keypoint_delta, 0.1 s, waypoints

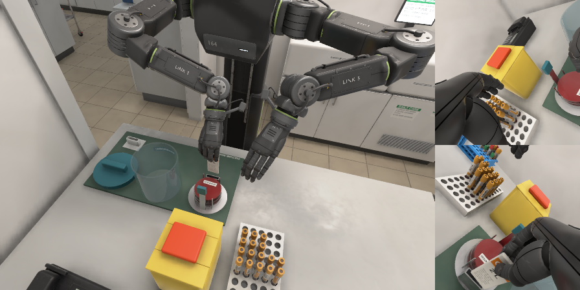R 3 564 492, -1 100 -4, -14 -5 -99, 1, tips 13 31 104, 17 46 105, 3 44 104, -10 41 103, -23 42 92. L 115 485 409, -1 100 1, 66 0 75, 81, tips 13 20 98, 18 -98 99, 3 -99 100, -11 -99 97, -23 -95 80. Base. Camera 711, 1 72 69, 100 -2 0

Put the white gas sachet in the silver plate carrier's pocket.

R499510497501499495502499504t499511496i500492497m500498499r500498499l501501499 L500500500t500501499i500499500r500500500l500499499 B500501500
